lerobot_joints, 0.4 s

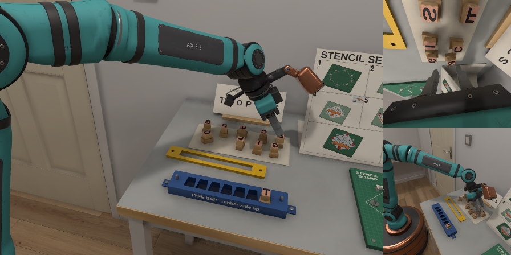R joints -20 11 99 -24 47 49, 819 200 78, 49 -14 -86, 28 96 0, 41. Camera 369 -419 542, 26 80 -54, 96 -29 2
{"j1.pos": -19.7, "j2.pos": 10.6, "j3.pos": 99.1, "j4.pos": -24.2, "j5.pos": 46.8, "j6.pos": 49.1, "grip.pos": 37}

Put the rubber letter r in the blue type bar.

{"j1.pos": -22.2, "j2.pos": 14.0, "j3.pos": 96.5, "j4.pos": -30.8, "j5.pos": 52.7, "j6.pos": 66.6, "grip.pos": 37}
